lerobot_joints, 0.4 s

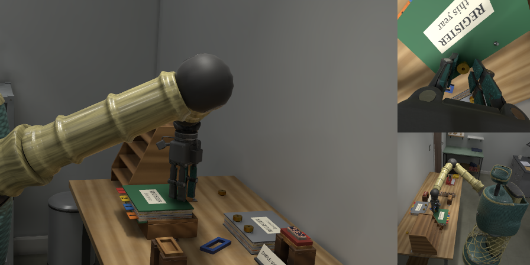R joints 126 37 57 115 113 71 -47, 652 -106 906, -1 -1 -100, 92 39 -1, 34. Torso joints 493. Base. Camera -251 -1543 1467, 53 81 -22, 84 -53 7
{"j1.pos": 126.5, "j2.pos": 36.5, "j3.pos": 56.7, "j4.pos": 114.7, "j5.pos": 113.4, "j6.pos": 71.1, "j7.pos": -47.4, "grip.pos": 30, "t1.pos": 492.8, "forward.pos": 0.0, "left.pos": 0.0, "turn_left.pos": 0.0}

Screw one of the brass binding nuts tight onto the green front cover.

{"j1.pos": 122.0, "j2.pos": 38.5, "j3.pos": 62.5, "j4.pos": 114.8, "j5.pos": 110.2, "j6.pos": 75.1, "j7.pos": -95.2, "grip.pos": 30, "t1.pos": 492.9, "forward.pos": 0.1, "left.pos": 0.0, "turn_left.pos": 0.0}
